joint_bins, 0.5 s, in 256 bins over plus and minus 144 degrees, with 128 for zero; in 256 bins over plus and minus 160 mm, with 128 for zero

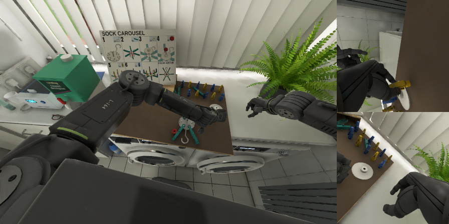R joints 94 71 -108 113 56 -49 52, 522 -301 123, 0 0 -100, 100 9 0, 15, tips 12 20 104, 13 58 105, 5 37 63, -8 34 55, -18 33 50. L joints 81 2 -113 89 17 -41 28, 518 -166 57, 70 2 -71, -3 100 0, 1, tips 13 -30 104, 14 -49 105, 5 -38 54, -8 -36 48, -18 -34 44. Torso joints 804. Base. Head 13 54. Camera 125 13 574, 57 13 -81, 22 -98 0

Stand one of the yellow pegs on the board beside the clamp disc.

128 128 128 128 128 128 128 47 128 128 128 128 128 128 128 128 128 128 128 128 128 128 128 124 128 129 128 120 124 131 0 128 128 128 128 128 128 128 128 128 128 128 128 128 128 128 128 128 128 128 128 128
